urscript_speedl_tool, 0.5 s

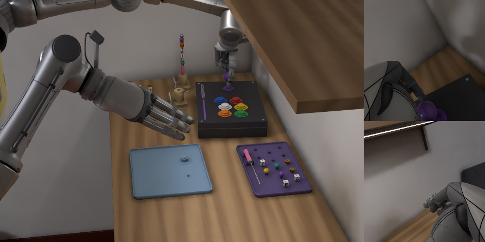R -47 558 1082, 56 66 50, 68 -2 -74, 104, tips 9 -10 133, 25 112 135, 7 113 135, -11 113 131. L 136 812 1848, 1 100 -1, 16 -1 -99, 20, tips 14 -26 134, 16 -78 135, 7 -47 79, -11 -43 71. Base. Camera 1680, -1 47 88, 100 2 0

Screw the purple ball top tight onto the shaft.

speedl(in_tool([0.000, -0.001, -0.001, 0.00, 0.00, 0.00]), a=5) # right
rq_move(0) # right
set_thumb([0.000, 0.000, 0.000]) # right
set_index([0.000, 0.000, 0.000]) # right
set_middle([0.000, 0.000, 0.000]) # right
set_ring([0.000, 0.000, 0.000]) # right
speedl(in_tool([-0.001, 0.001, 0.000, -0.01, 0.01, -0.15]), a=5) # left
rq_move(249) # left
set_thumb([0.000, -0.010, -0.003]) # left
set_index([0.002, 0.016, -0.002]) # left
set_middle([0.000, 0.000, -0.005]) # left
set_ring([0.000, 0.000, -0.004]) # left
set_base([0.000, 0.000, 0.000])
